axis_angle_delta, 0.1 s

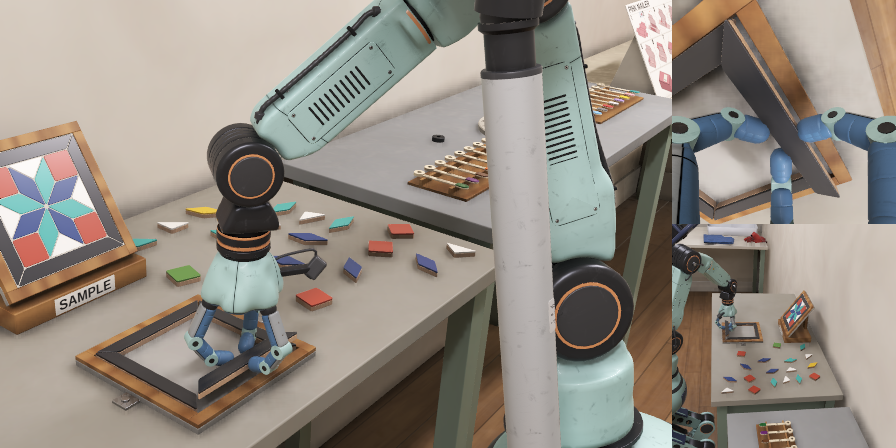R 253 251 28, 1 0 -100, -50 86 0, 23, tips 0 -21 131, 18 10 132, -16 6 131. Base. Camera -327 895 597, 53 -75 -40, -80 -59 5

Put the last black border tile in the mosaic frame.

position: 0.0 0.0 0.0; rotation: 0.97 0.22 -0.04 0.1; gripper: 0.8; thumb: 0.0 0.1 -0.1; index: -0.7 -0.4 -0.4; middle: 0.5 0.1 -0.2
